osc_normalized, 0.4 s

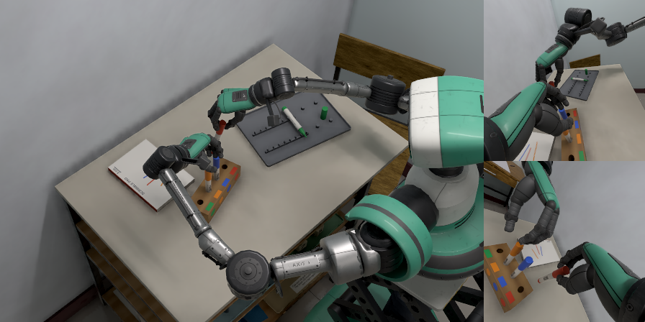R 605 158 201, 23 13 -96, 68 69 25, 9, tips 16 35 124, 25 60 126, 6 58 124, -10 43 56, -22 42 51. L 529 258 203, -25 -38 -89, -47 85 -23, 25, tips 15 -27 124, 21 -67 125, 4 -67 126, -13 -68 122, -27 -69 110. Base. Camera -145 918 1486, 39 -44 -80, -72 -69 3

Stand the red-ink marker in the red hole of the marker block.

[-0.236, 0.026, -0.061, -0.064, -0.031, -0.020, 1.00, 0.000, 0.000, 0.000, 0.000, 0.000, 0.000, 0.000, 0.000, 0.000, 0.000, 0.000, 0.000, 0.000, 0.000, 0.000, -0.071, 0.098, -0.008, 0.023, -0.046, -0.062, 0.48, 0.000, 0.000, 0.000, 0.000, 0.000, 0.000, 0.000, 0.000, 0.000, 0.000, 0.000, 0.000, 0.000, 0.000, 0.000, 0.000, 0.000, 0.000]
